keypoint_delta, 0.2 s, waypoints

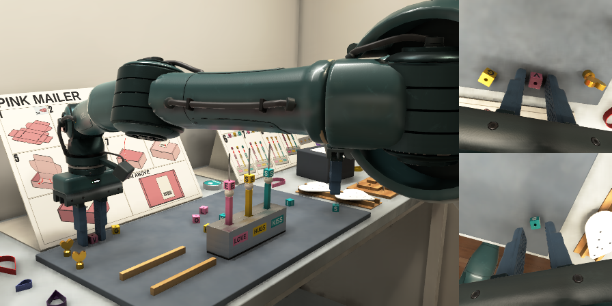R 226 304 1028, 0 100 -1, 14 1 99, 25. L -245 345 847, 0 100 0, -69 0 -73, 25. Base. Camera 370, 0 22 98, 100 -1 0

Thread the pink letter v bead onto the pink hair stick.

L500500500511500511489500488 B500500500
